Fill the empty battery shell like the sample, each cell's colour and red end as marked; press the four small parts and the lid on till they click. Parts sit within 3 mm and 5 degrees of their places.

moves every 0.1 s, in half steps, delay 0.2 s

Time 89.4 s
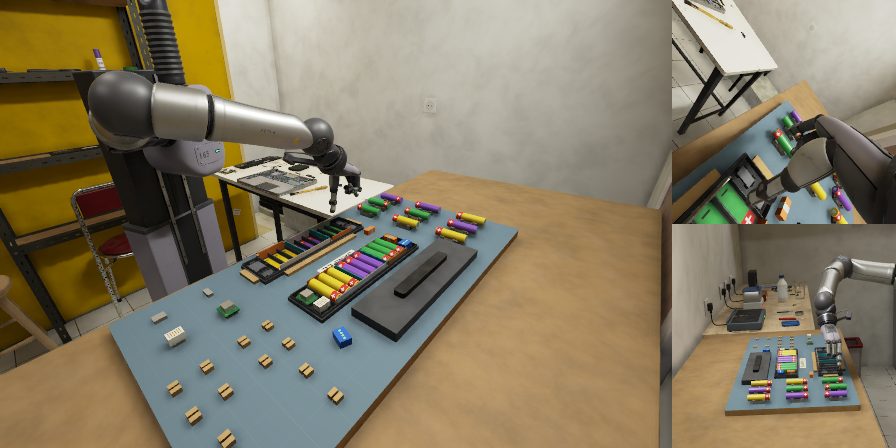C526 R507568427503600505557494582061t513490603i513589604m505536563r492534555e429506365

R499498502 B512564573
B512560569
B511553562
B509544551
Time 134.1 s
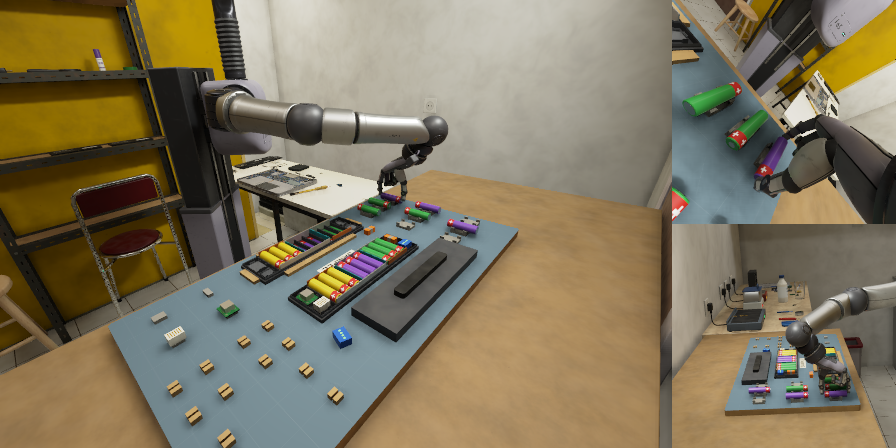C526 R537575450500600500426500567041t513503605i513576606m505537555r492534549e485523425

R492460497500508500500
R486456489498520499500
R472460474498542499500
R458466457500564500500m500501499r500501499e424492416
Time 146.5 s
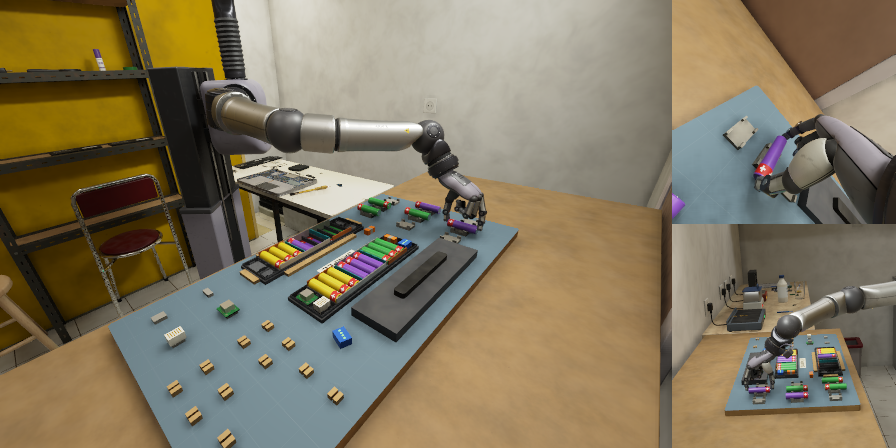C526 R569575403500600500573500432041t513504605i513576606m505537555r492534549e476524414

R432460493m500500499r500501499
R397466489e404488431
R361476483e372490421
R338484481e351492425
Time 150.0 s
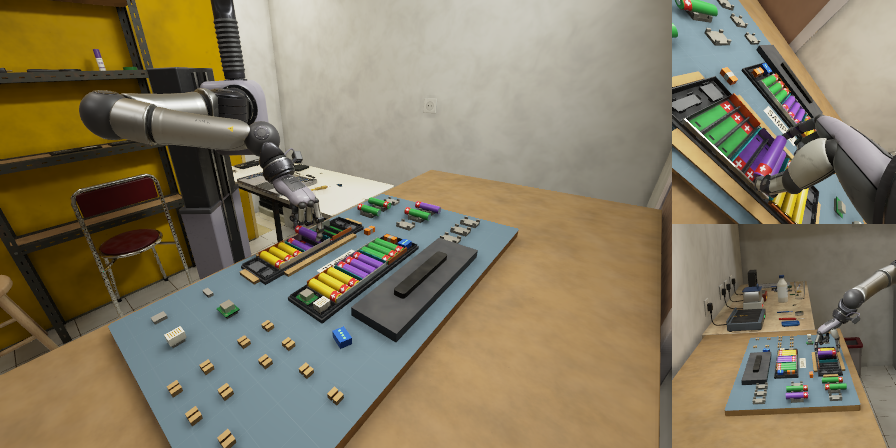C526 R483571392500600500573500432041t513504605i513576606m505538553r492535547e391512405

R502514501
R502512501
R500510503
R500506503
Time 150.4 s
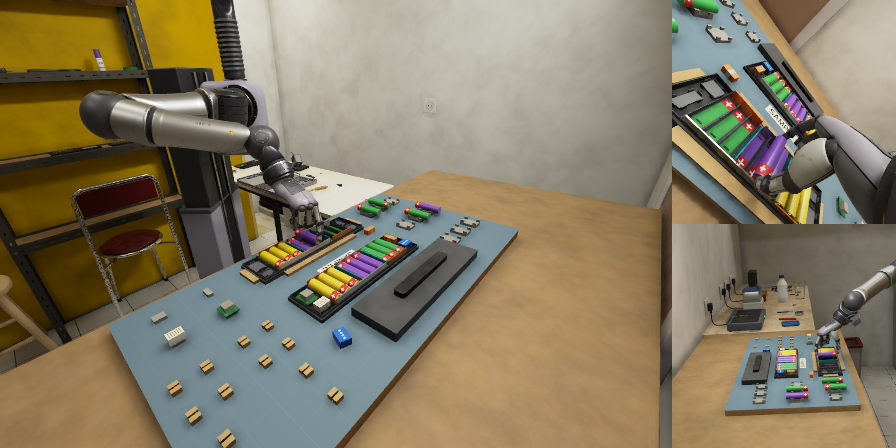C526 R483573392501600500573499432041t513504605i513576606m505538553r492535547e392512405

hold
hold
hold
Rt501508500i500492500r500501499
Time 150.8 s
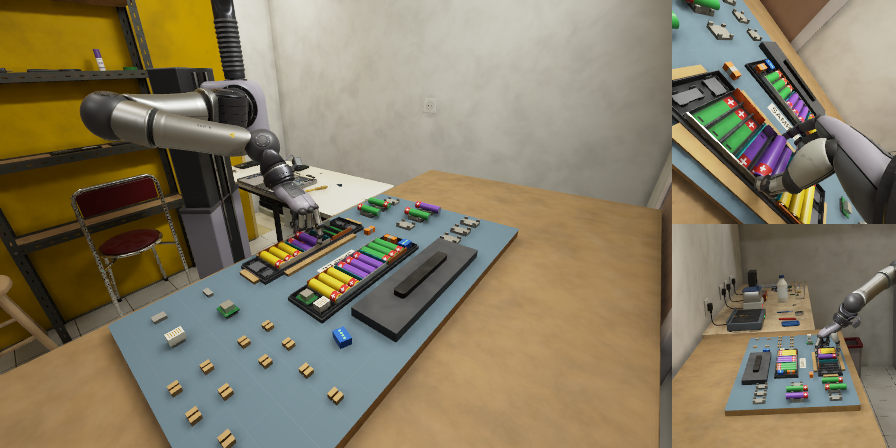C526 R483574392501600500573499432041t513504605i513576606m505538553r492535547e392512405

Rt500503500i500497500r500501500
Rt500499500i500501500r500499500
Rt500498500i500502500r500499501
Rt500497500i500503500
Rt500497500
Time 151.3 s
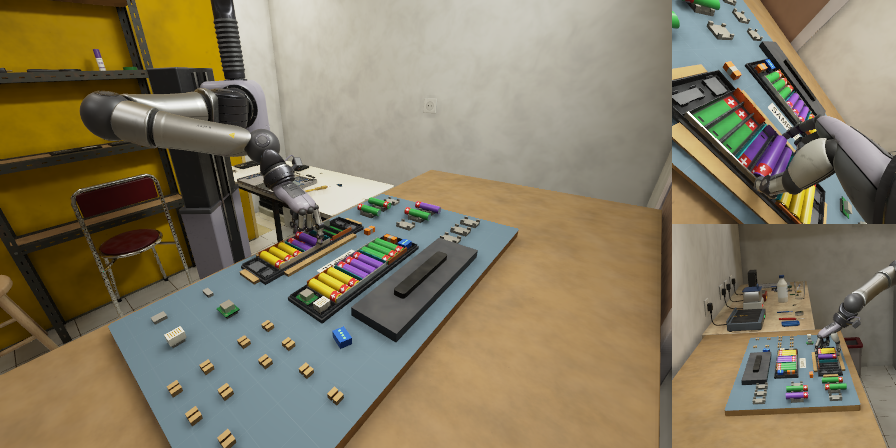C526 R483574392501600500573499432042t513503604i513578606m505538553r492536547e392512405

Rt500496500m500499504r500499504
Rm500498506r500499505
R502498501t500496500i500503500m500499507r500499505
R502488501t500497500m500500505r500500504
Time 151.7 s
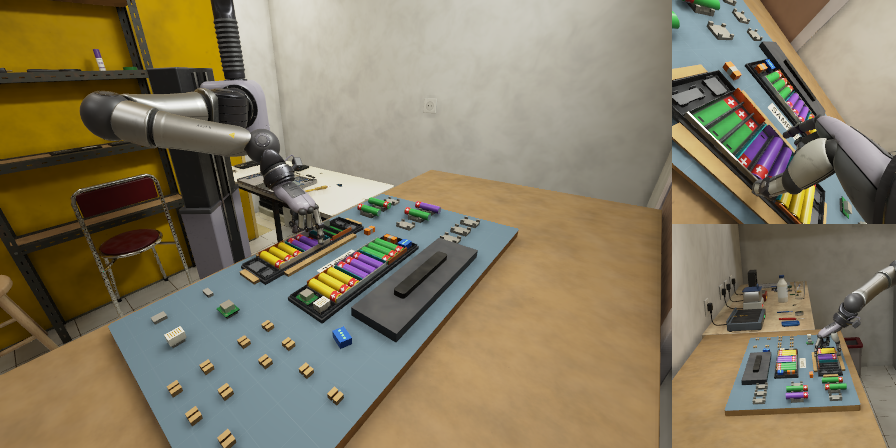C526 R483574392501600500573499432048t513499604i513581606m505537553r492535549e392512405

R503478502i500502500m500501504
R513470510
R528468516
R558470533r500500501
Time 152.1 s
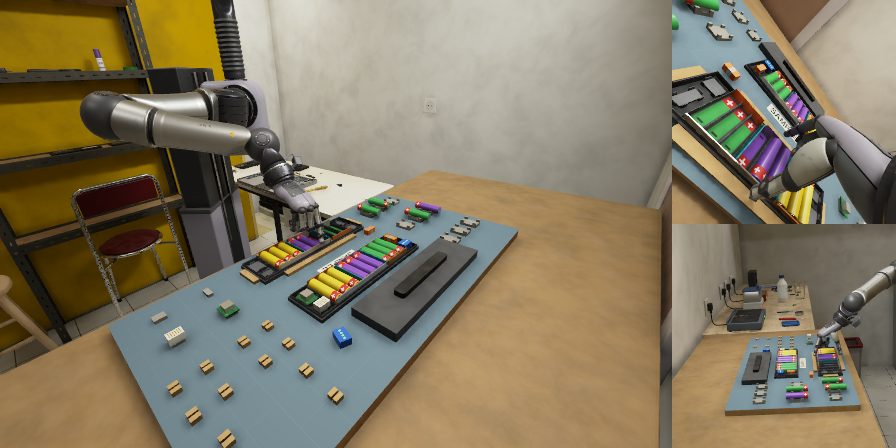C526 R483574392501600500573499432053t513495604i513584606m505536560r492534554e392512405

R587476547
R619482565
R639488575
R651492582
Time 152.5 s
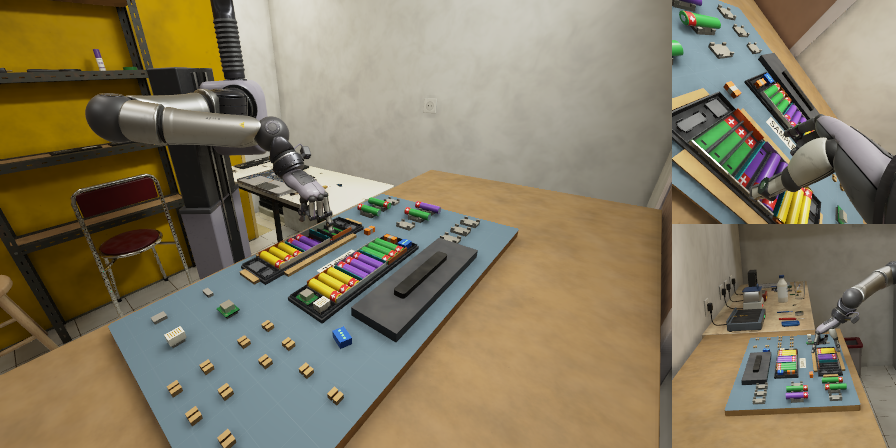C526 R488569395501600500573499432053t513495604i513584606m505537562r492534555e398514402

R656496586
R657498589
R657498589500500500500
R657498589e677518543
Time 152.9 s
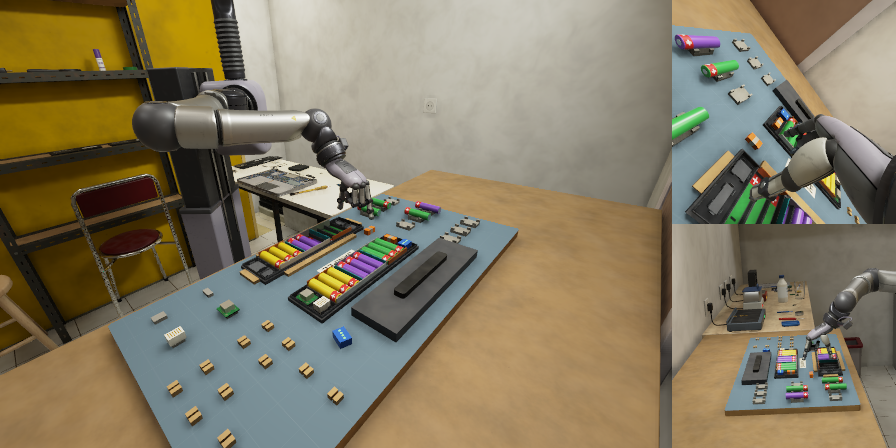C526 R512567407500600500573500432053t513495604i513584606m505537562r492534556e424517395

R655500587e667520559
R643506583
R628508574
R597512558
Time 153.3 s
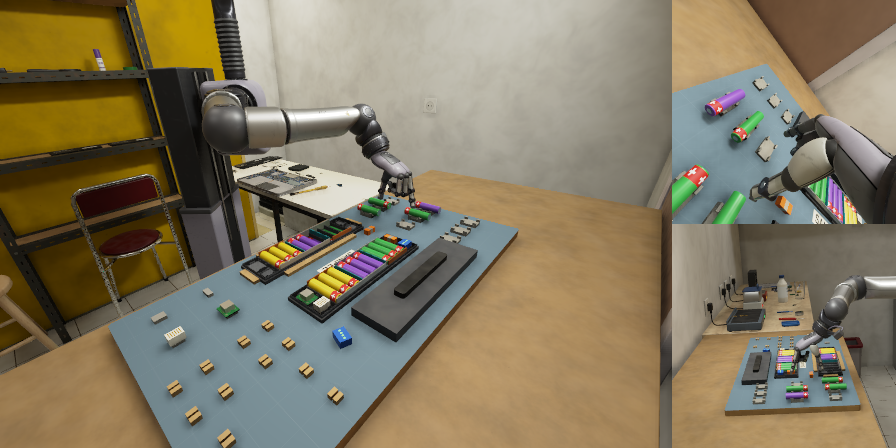C526 R537567420500600500573500432053t513495604i513584606m505537562r492534556e453520400

R569510541
R537508524
hold
hold
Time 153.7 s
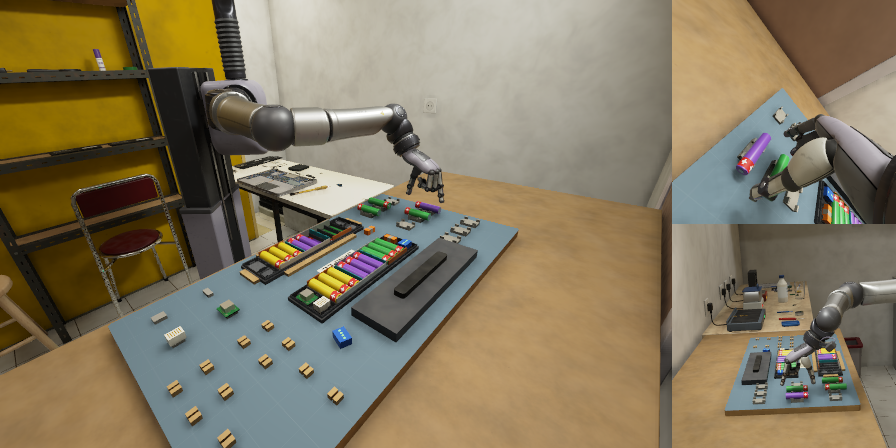C526 R555569430499600500573500432053t513495604i513584606m505537562r492534556e470522410

R500498503
hold
hold
hold
hold
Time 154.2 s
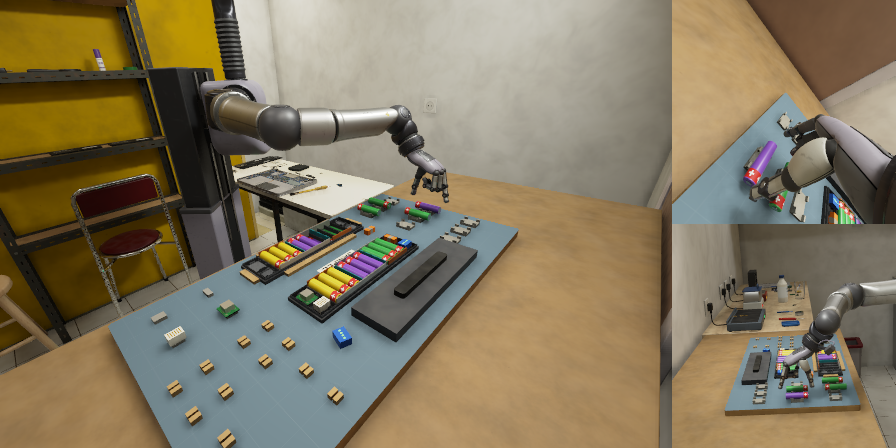C526 R557570431500600500573500432053t513495604i513584606m505537562r492534556e472522411

hold
R496496502
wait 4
R498508503
R498518503
R498528503
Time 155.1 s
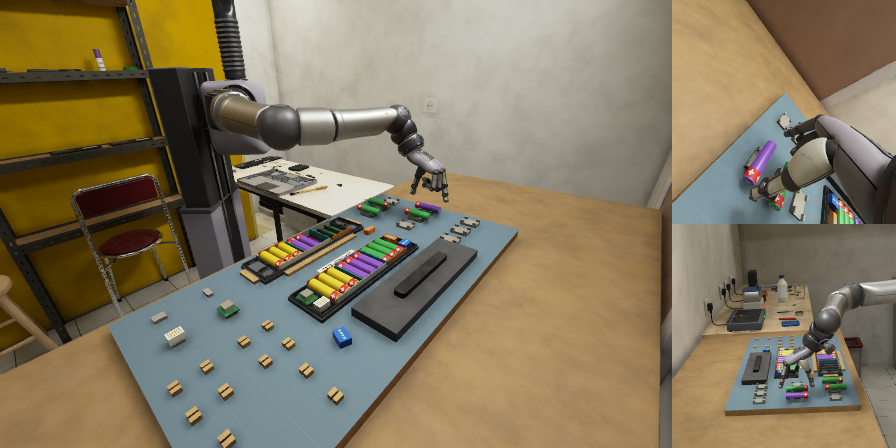C526 R557569431500600500573500432053t513495604i513584606m505537562r492534556e472522411

R498530503
R499524502
R499516502
R499508502
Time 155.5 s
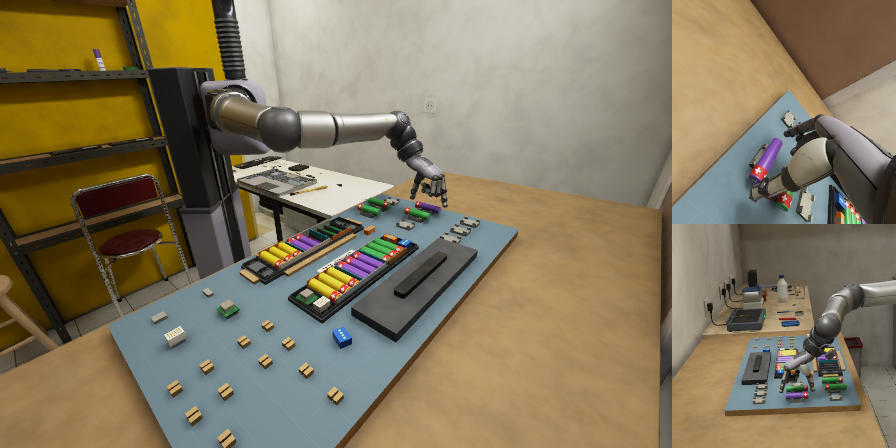C526 R557574431500600500573500432053t513495604i513584606m505537562r492534556e472523411

hold
hold
Rt500504500i500498500
Rt500505500i500497500
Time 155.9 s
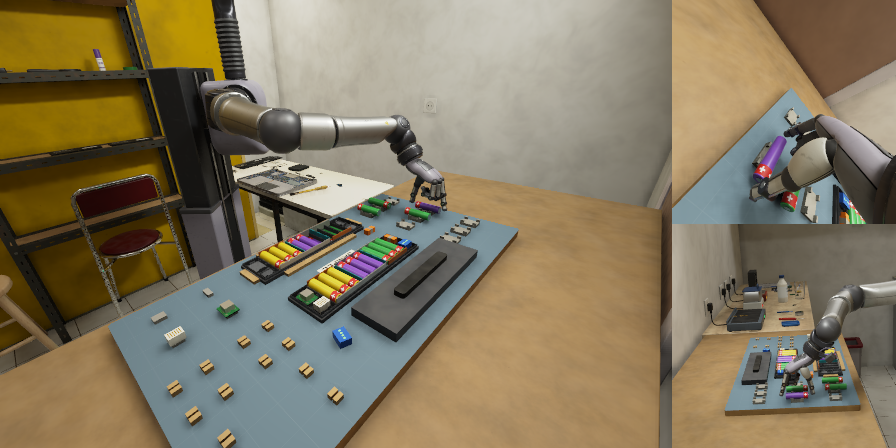C526 R557575431500600500573500432053t513495604i513584606m505537562r492534556e472524412

Ri500497500
Rt500504500i500497500
Rt500504500i500496500
Rt500505500
Rt500504500i500497500
Rt500502500i500499500
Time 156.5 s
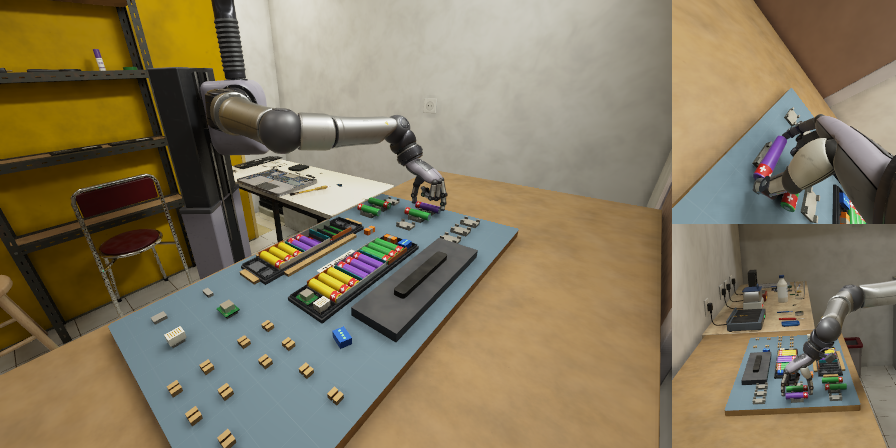C526 R557575431500600500573500432042t513502604i513578606m505537562r492534556e472524412

Rt500506501i500494501m500500499r500500498
Rt500511501i500489501m500500497
Rt500511500r500500497
Rm500500497
Rm500500497r500500498
Rr500500498
Rt501510500m500500497r500500498
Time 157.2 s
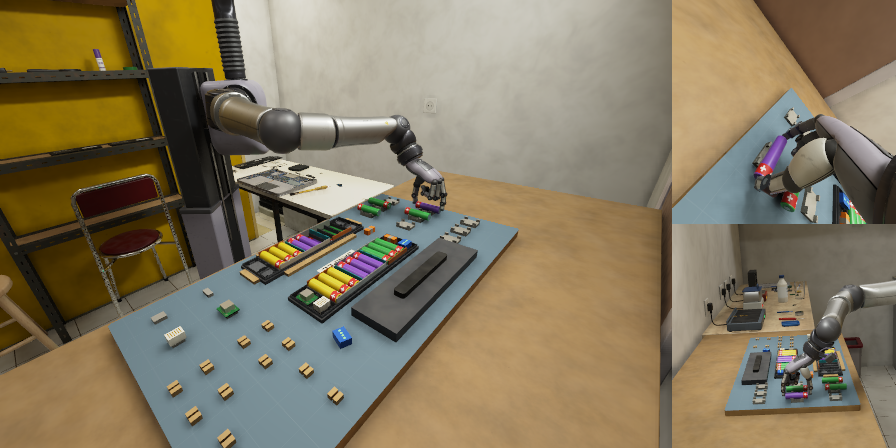C526 R557575431500600500573500432040t512504605i513577606m505537559r492534552e472524412

hold
Rm500500498r500500498
R499496502m500500498r500500498
R499484502
R496470502m500501498r500501498
R487460497
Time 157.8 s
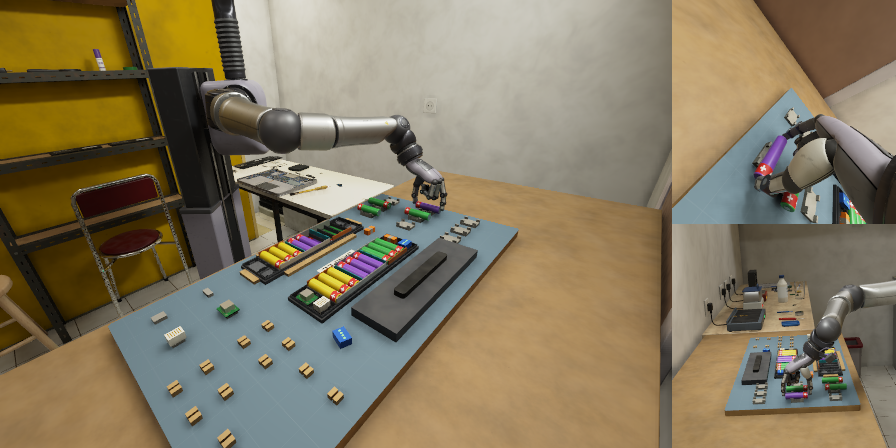C526 R557575431500600500573500432041t513504605i513577606m505537554r492534549e472524412

R473456489e473492479
R444460474
R418466459t500510500r499501499
R389478444
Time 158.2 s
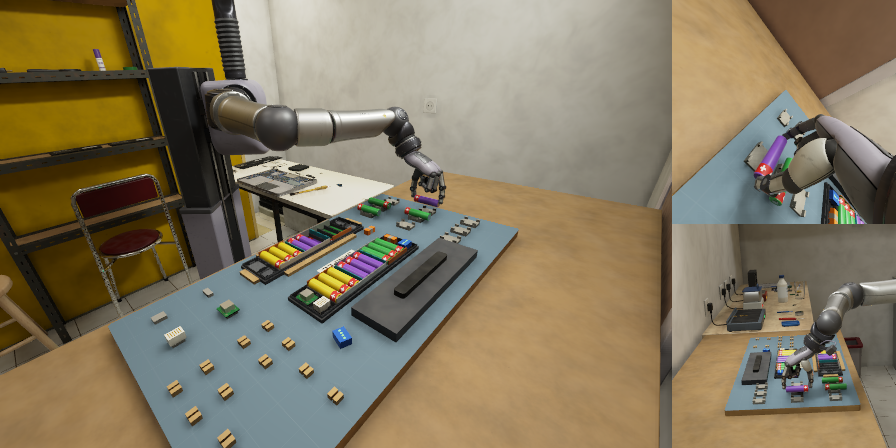C526 R556571431500600500573500432041t513504605i513577606m505538553r492535547e471522410

R368484435
R356490431
R352494430
R350498429
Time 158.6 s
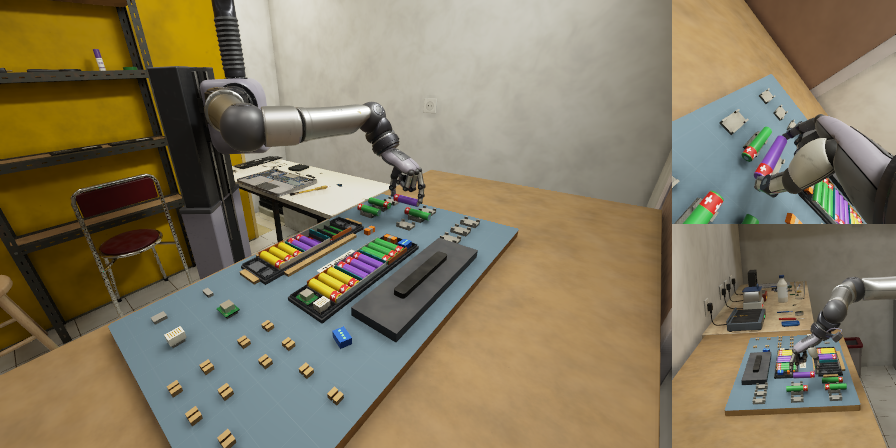C526 R538566421501600500573499432041t513504605i513577606m505538553r491536546e457520401

R351500428
R351500428
R353502429
R362506433
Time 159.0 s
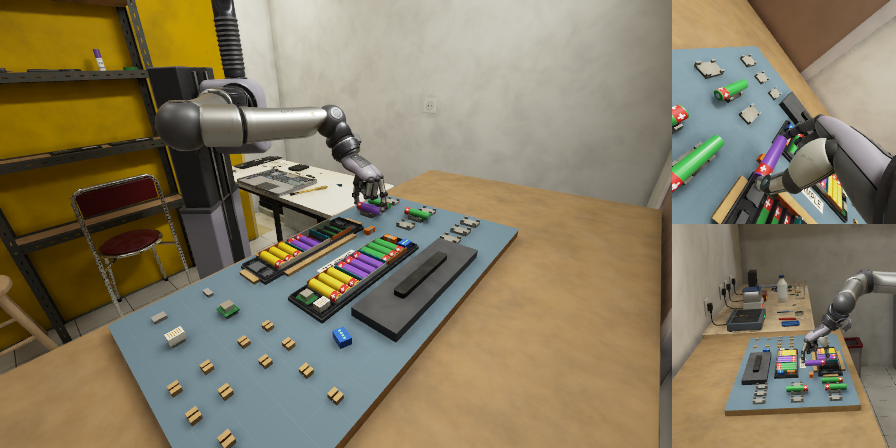C526 R515566410501600500573499432041t512504605i513577606m505538553r491536546e431517395

R379508441
R406512455
R435514470
R463518482
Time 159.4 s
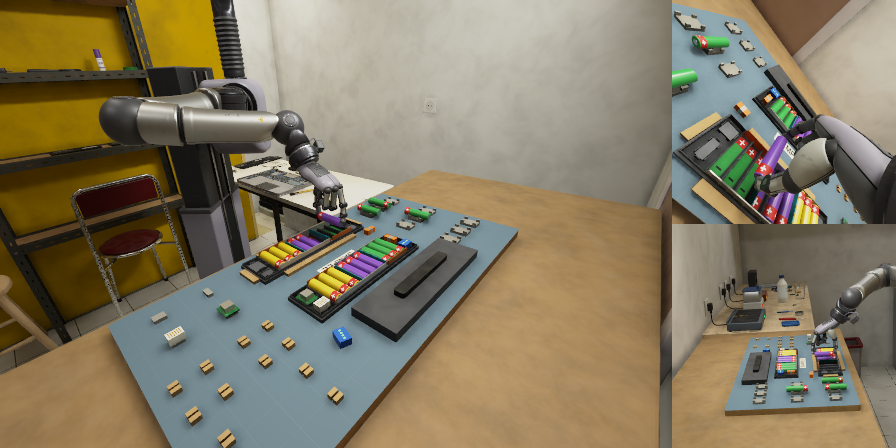C526 R493567400501600500573499432041t512504605i513577606m505538553r491536546e404514399

R483518492
R494514498
hold
hold
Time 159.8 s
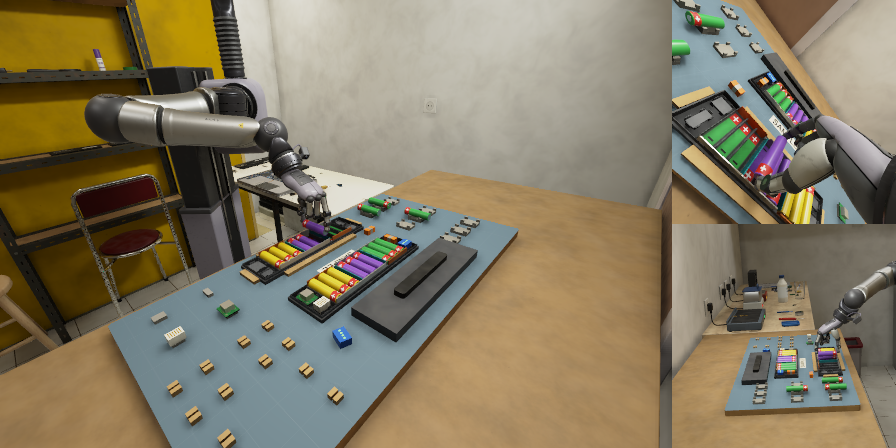C526 R487570396500600500573500432041t512504605i513577606m505538553r491536546e395513403

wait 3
R503498502
R505500504
hold
R503500502
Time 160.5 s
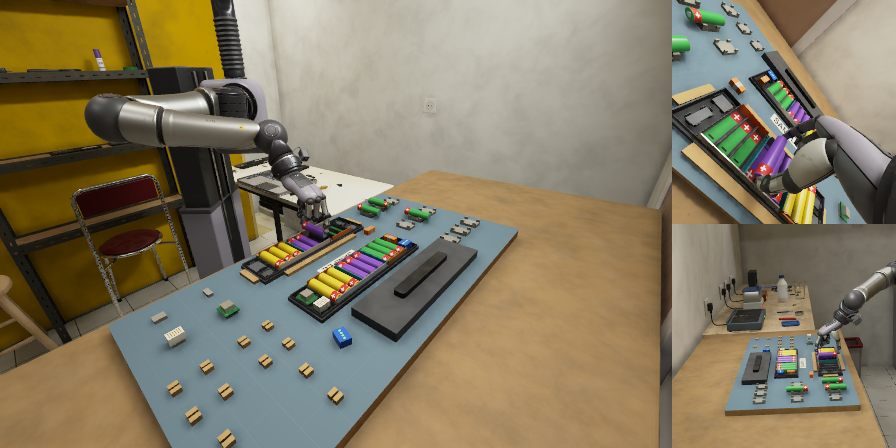C526 R487571396500600500573500432041t512504605i513577606m505538553r491536546e395513403

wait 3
R499502502
R499506502498500499500
R499510502
R500512503
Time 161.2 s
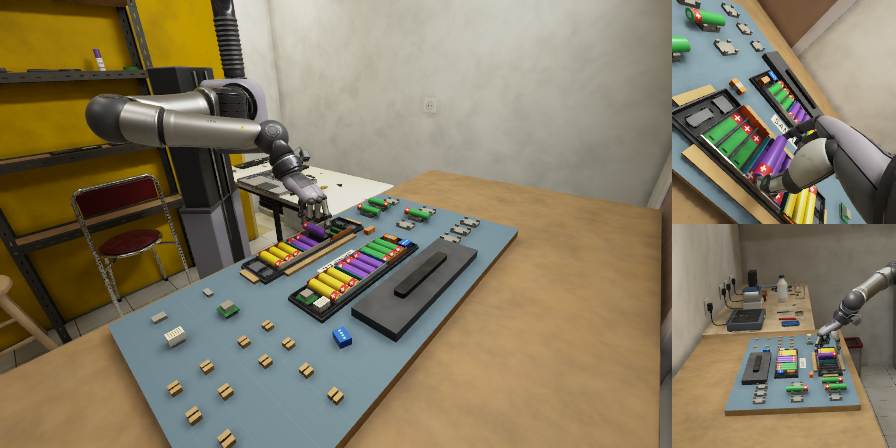C526 R487571397500600500573500432041t512504605i513577606m505538553r491536546e395514403

R500514503
R500514503
R502510501
R502506501
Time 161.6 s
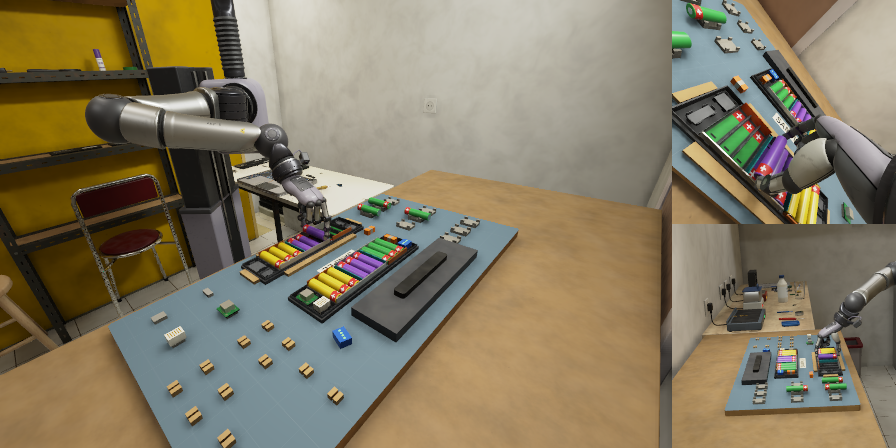C526 R487573397501600499573499432041t512504605i513577606m505538553r491536546e395514403

hold
hold
hold
hold
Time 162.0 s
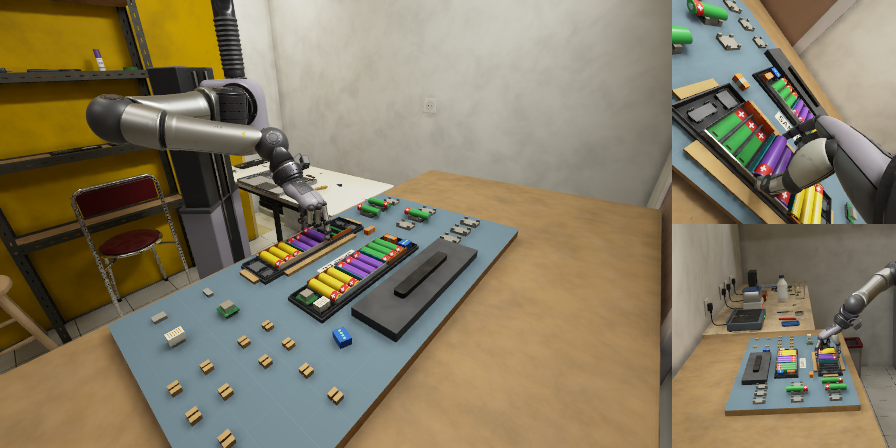C526 R487574396501600499573499432041t512504605i513577606m505538553r491536546e396514403

hold
Rt500505500i501494500
Rt500501500i500499500
Rt500499500i500501500
Rt500498500i500503500
Rt500498500
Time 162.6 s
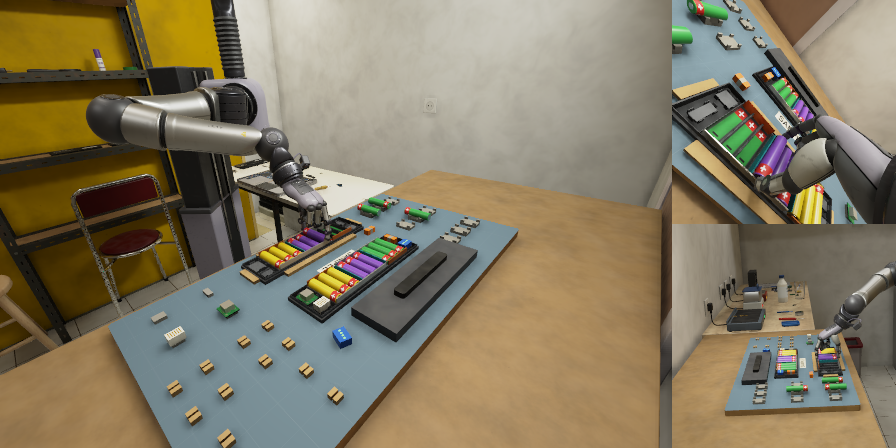C526 R487574397501600499573499432042t512503605i513577606m505538553r491536546e396514403

Rt500496500m500500501r500500501
Rm500499504r500499504
Rt500497500m500498506r500499505
R500494503t500496500i499504500m500499506r500499504
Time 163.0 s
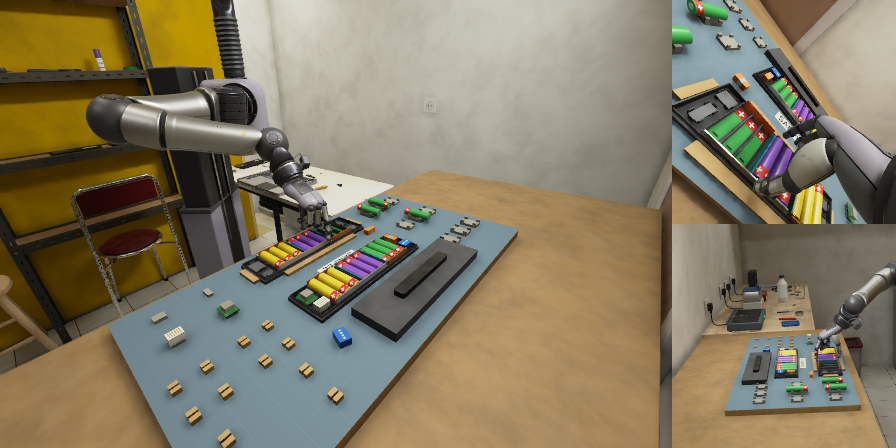C526 R487574397501600499573499432046t512500605i513580606m505538553r491536547e396514403

R500484503m500500505r500499504
R505474504m500500504r501499504
R517468508
R539468518m500500501
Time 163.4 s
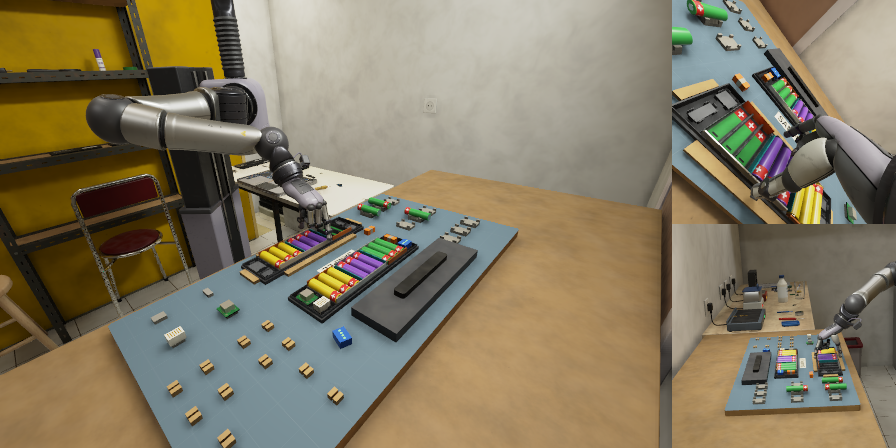C526 R487574397501600499573499432052t512495605i512584605m505536560r491535552e396514403

R569472531r500500501
R601478543
R628486554
R646490563
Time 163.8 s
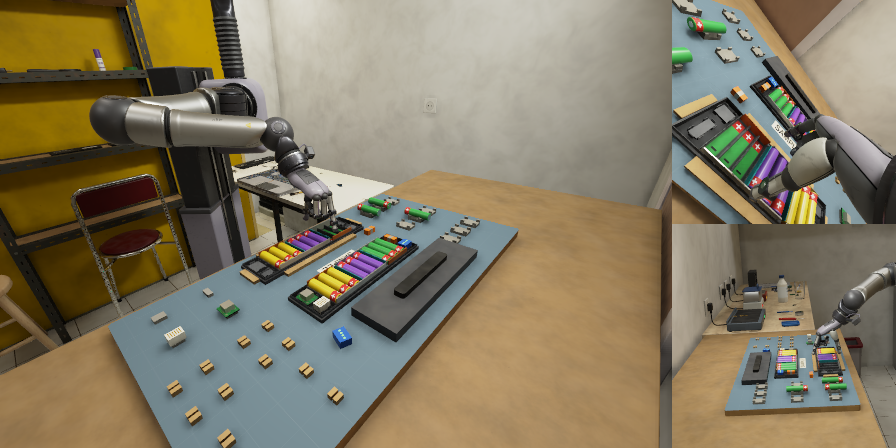C526 R491569398501600499573499432053t512495605i512584605m505536562r492534555e400514401

R653494568500500500500e678520486
R656496570e678520506
R656498570e672520522
R653500568e663516535
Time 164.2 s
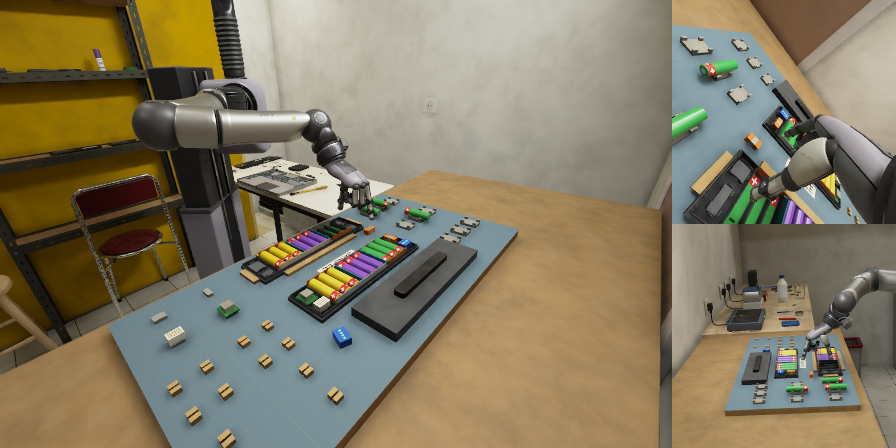C526 R513567407500600500573499432053t512495605i512584605m505536562r492534556e424517395

R641506564500500500500e647516546
R617510555e620514548
R585512541e582514538
R555510527
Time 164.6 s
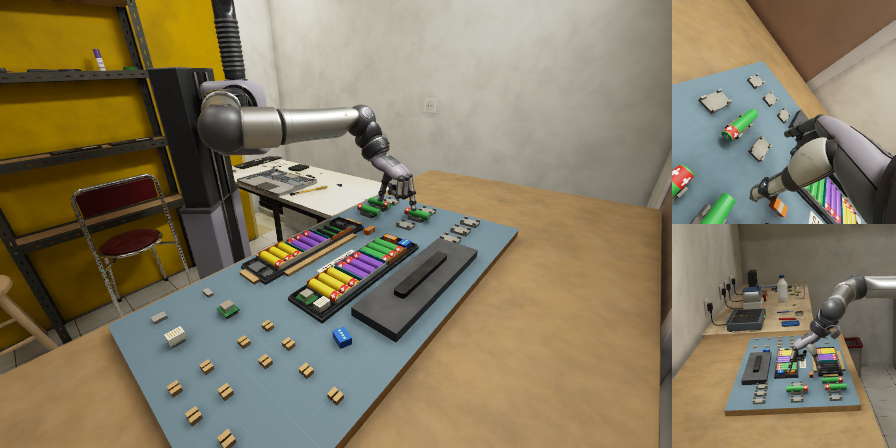C526 R537567416500600500573500432053t512495605i512584605m505536562r492534556e451520399

hold
hold
R502500504
hold
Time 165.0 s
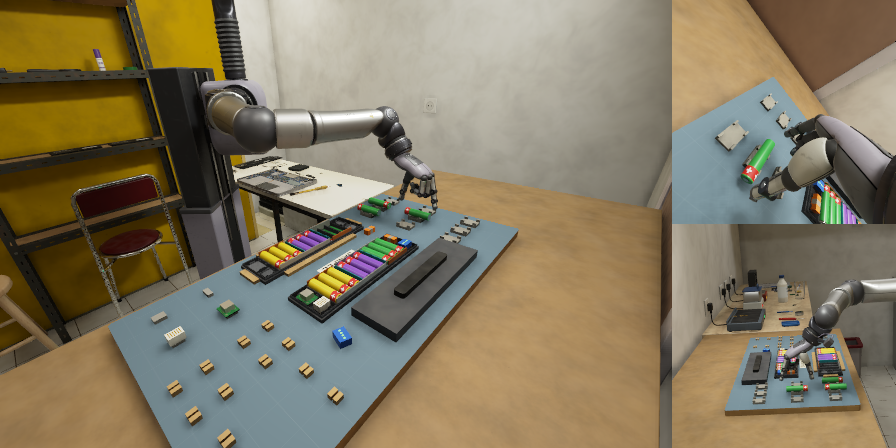C526 R548569421500600500573500432053t512495605i512584605m505536562r492534556e462521404

hold
hold
hold
R497498500
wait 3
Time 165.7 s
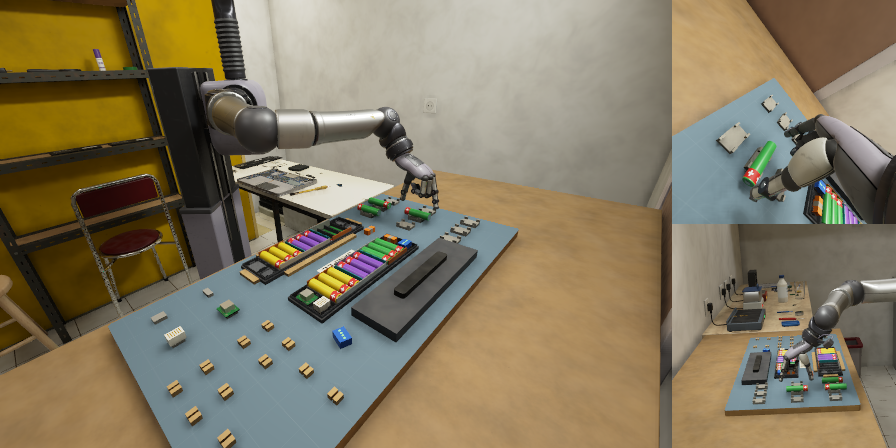C526 R549570422500600500573500432053t512495605i512584605m505536562r492534556e463522405

R496508505
R496518505
R495528506
R498528506500498500500
R499524504
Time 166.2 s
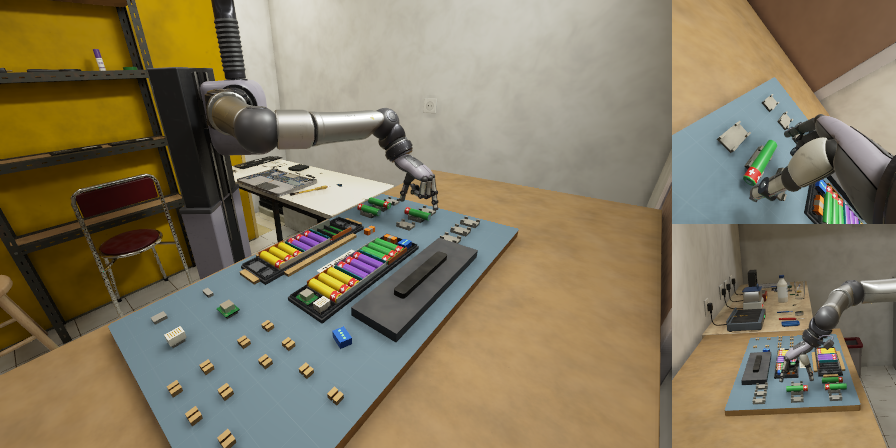C526 R548571422500600500573500432053t512495605i512584605m505536562r492534556e462522404

R500516503
hold
hold
hold
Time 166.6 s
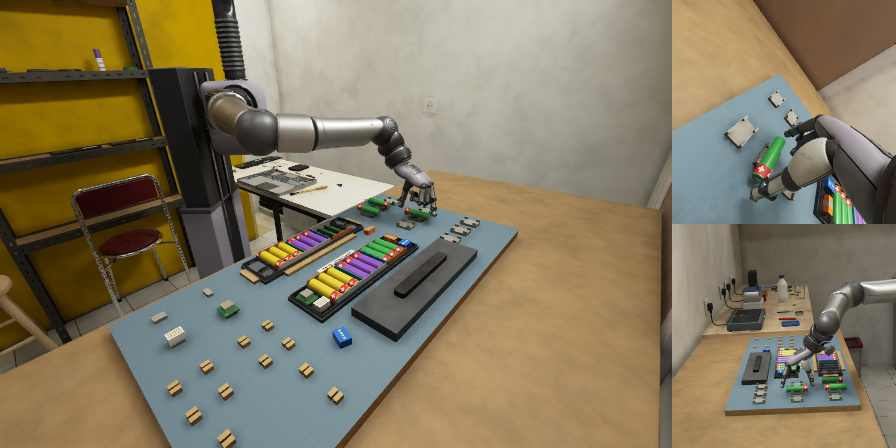C526 R548575422500600500574500432053t512495605i512584605m505536562r492534556e462523405

Rt500504500i500497500
Rt500505500i500496500
Ri500496500
Rt500504500i500496500
Rt500504500i500496500
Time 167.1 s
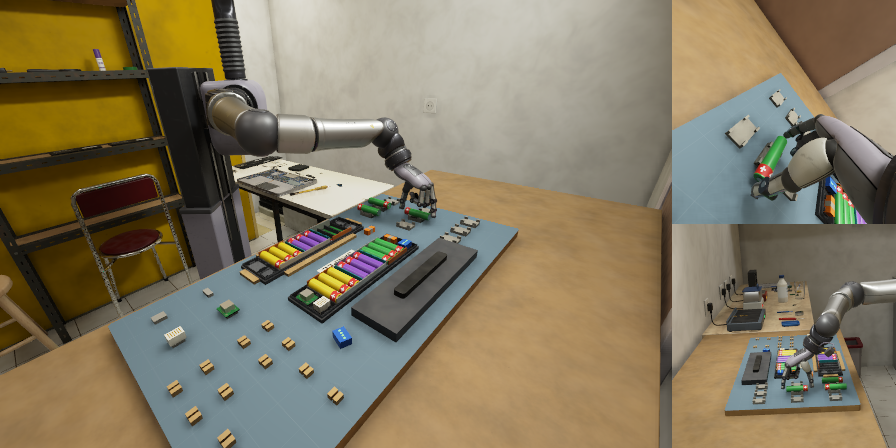C526 R548575422500600500574500432048t512498605i512581606m505536562r492534556e463523405

Rt500504500i500496500
Rt500499500i500501500
Rt501504500i501496500r500500499
Rt501509501i501491501m500500498r500500498
Rt501512500i501488500m500500497r500500497
hold
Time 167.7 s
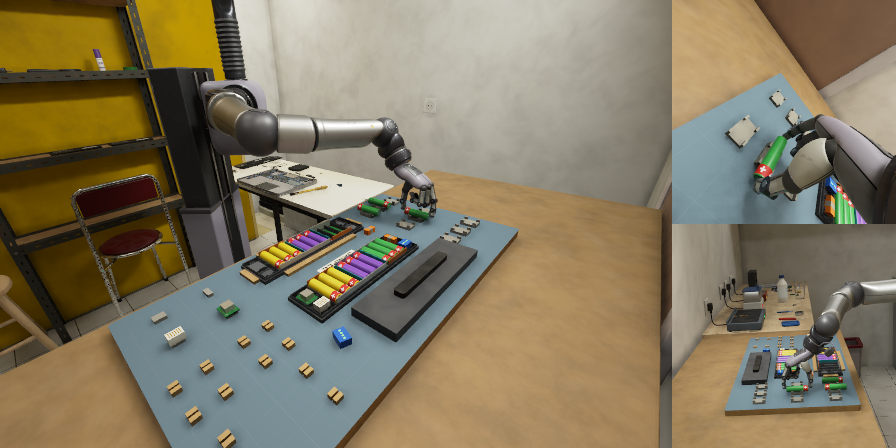C526 R548575422500600500574500432042t513502605i513577605m505536562r492534555e462523405

Rt500512500m500500497r500500498
Rr500500498
Rm500500497r500500498
Rr500500498
hold
Rm500500498r500500498
R499496502
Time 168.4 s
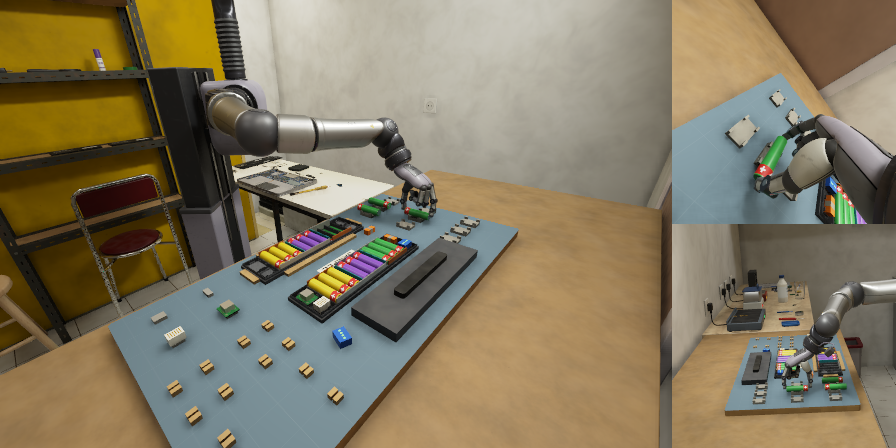C526 R548575422500600500574500432041t512503605i513576605m505536556r492534550e462523405

R499484502
R496470502m500501498r500501499
R493460499500492500500
R487456497500480500500
R473460492500458500500t501511500r500501499
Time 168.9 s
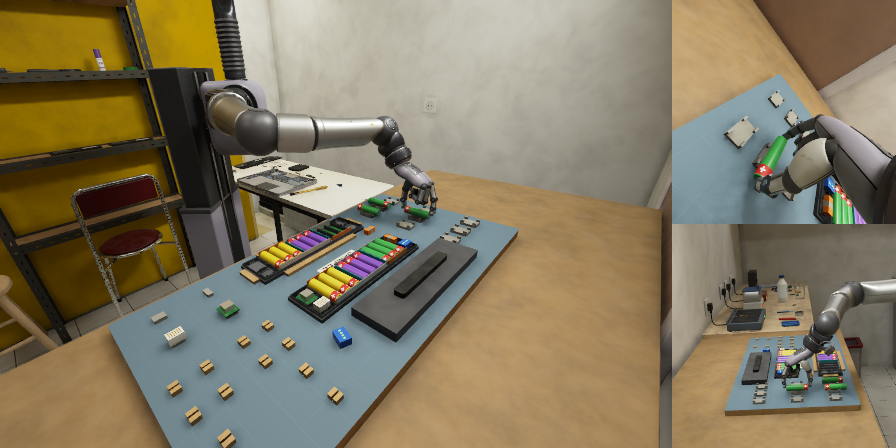C526 R548574422500600500574500432041t512503605i513576605m505537554r492534548e462523405

R458466485500438500500
R443476481500416500500
R434484477500400500500
R430490476501390498500
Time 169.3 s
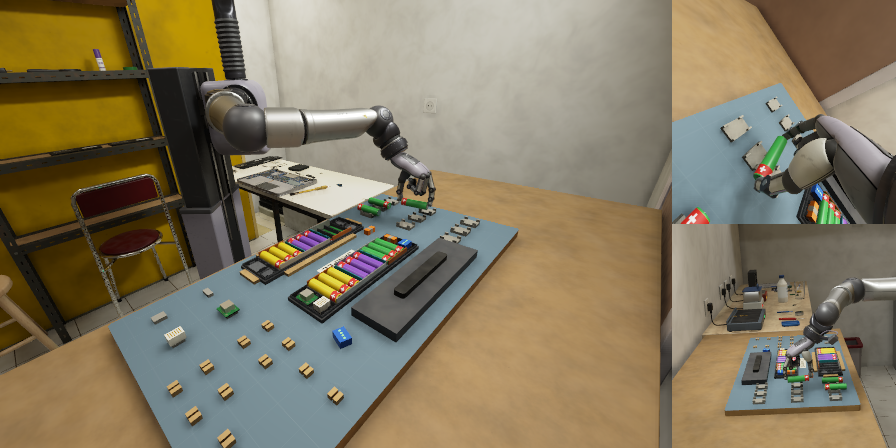C526 R545568421500600500584500446041t513503605i513576605m505537553r492536547e456520401

R428494475501386498500
R428496475500386497500
R430496473500386497500
R430496473500384497500
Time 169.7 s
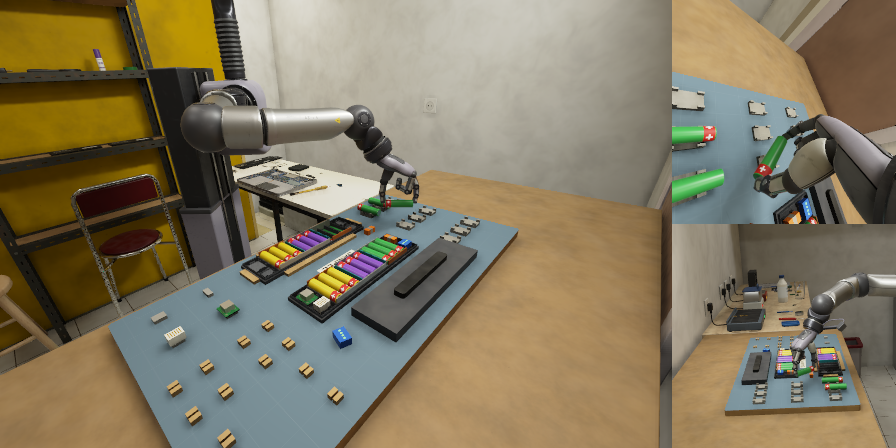C526 R536566418499600500600501492041t513503605i513576605m505537553r492536547e440518396

R430496473501382498500
R428496475501382498500
R428496475501382498500
R429496478501382498500
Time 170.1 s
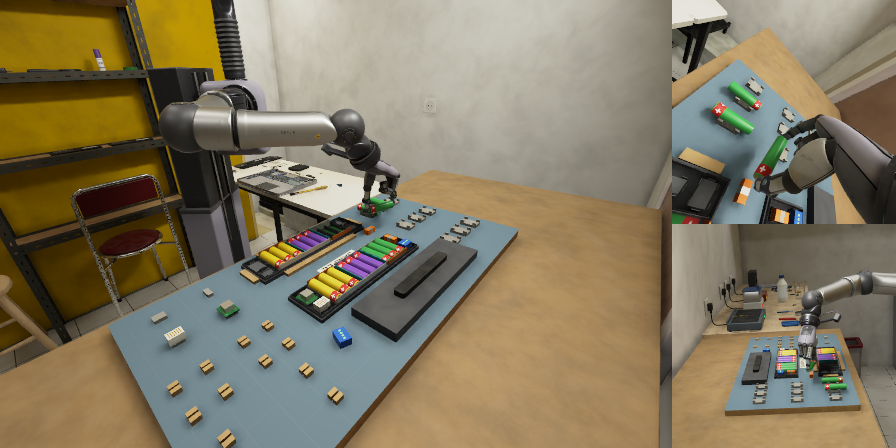C526 R523566413499600499582501558041t513503605i513576605m505537553r492536547e432518395

R429498478503382500500
R427498476502382501500
R427498476502382501500
R426500475499382502500
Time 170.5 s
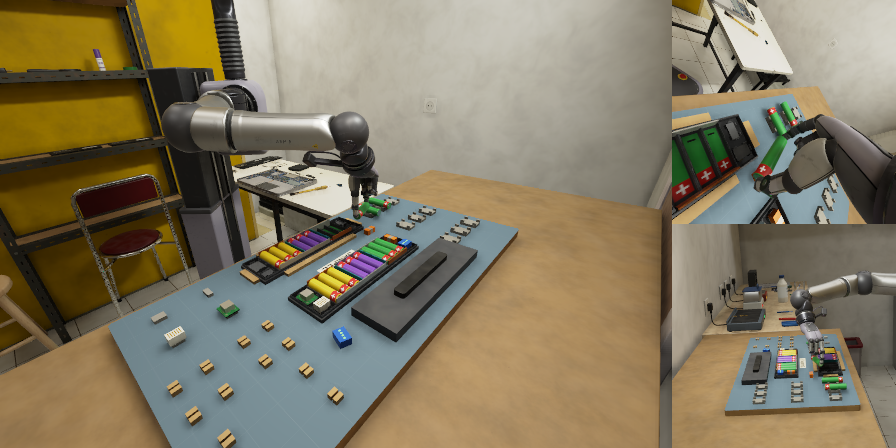C526 R512566409501600499532500595041t513503605i513576605m505537553r492536547e434518395

R428500475499384502500
R433506476499392502500
R440510479499404502500
R454514484499426502500
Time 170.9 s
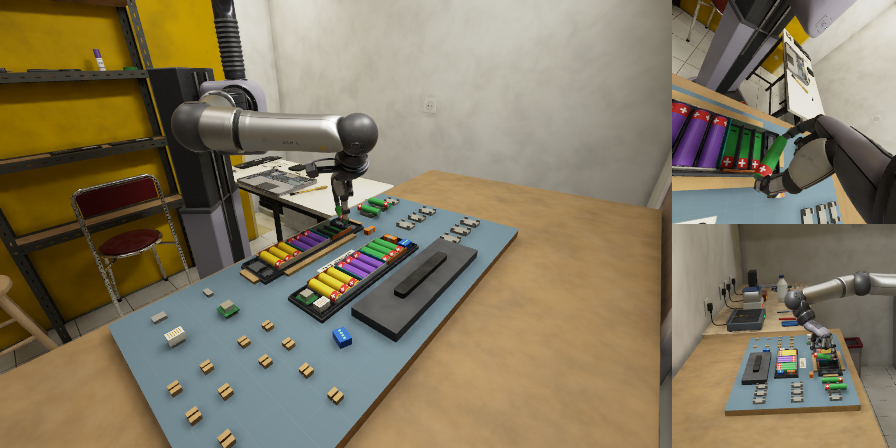C526 R500566405501600500470500595041t513503605i513576605m505537553r492536547e438518396

R467514490499446502500
R479516494
R488518499499484502500
hold
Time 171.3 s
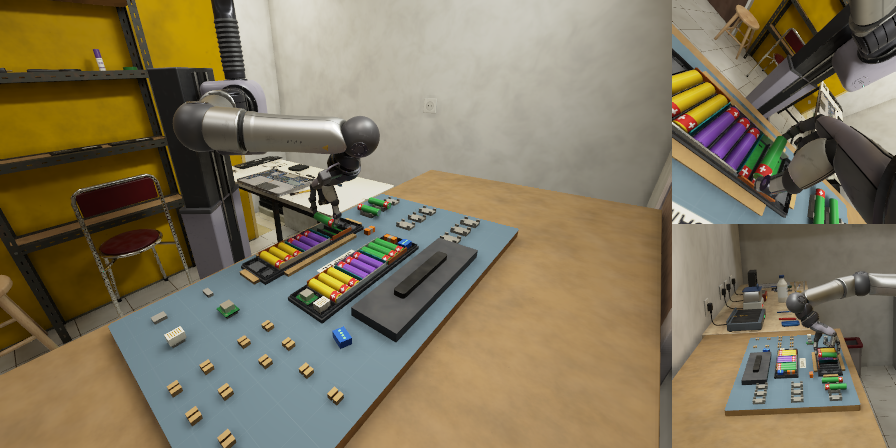C526 R492568402501600500431500573041t513503605i513576605m505537553r492536547e438518396

hold
R500502503
hold
hold
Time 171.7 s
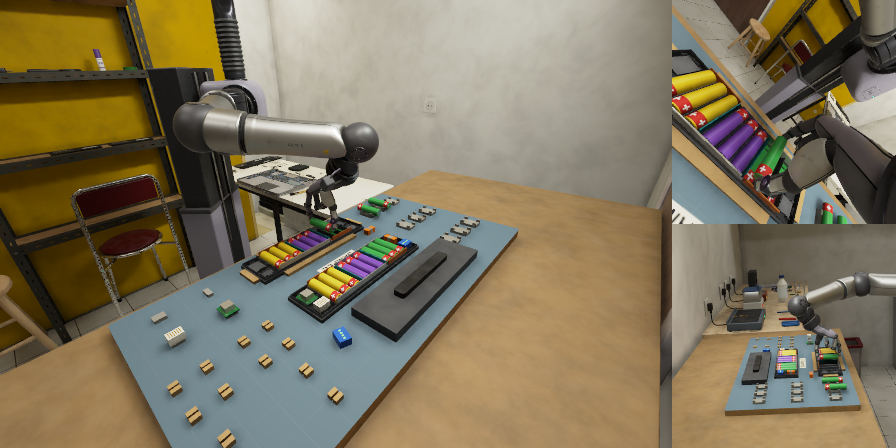C526 R491571401500600500426500568041t513503605i513576605m505537553r492536547e438518396

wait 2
R502500501
R502504501
R502510501
R502512501
R500514503
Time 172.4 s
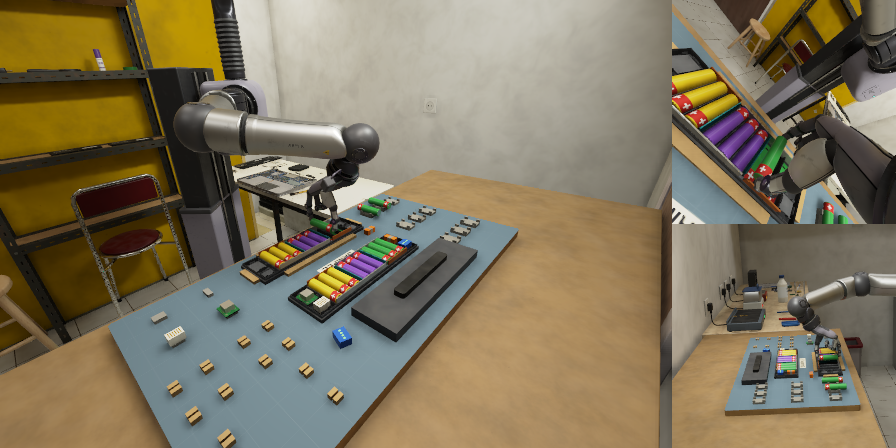C526 R491571401500600500426500568041t513503605i513576605m505537553r492536547e439518396

R500512503
R499510502
hold
hold
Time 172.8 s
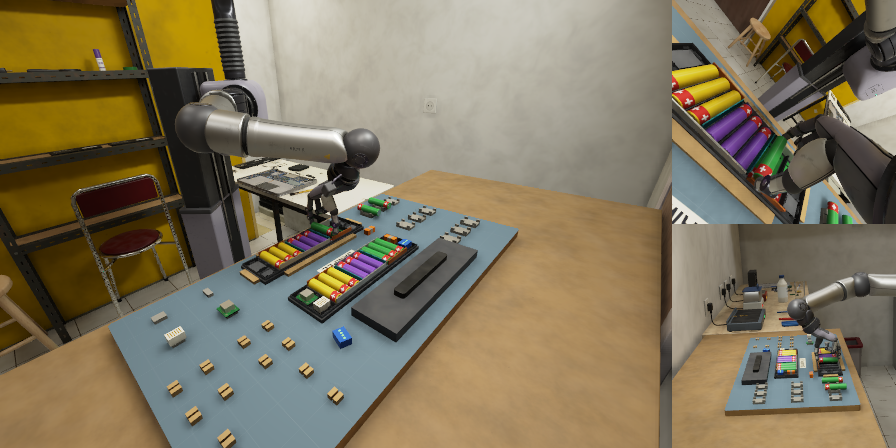C526 R491574401500600500426500568041t513503605i513576605m505537553r492536547e439519396

hold
R500498503
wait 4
R500498503
hold
hold
Rt501506500i500494500
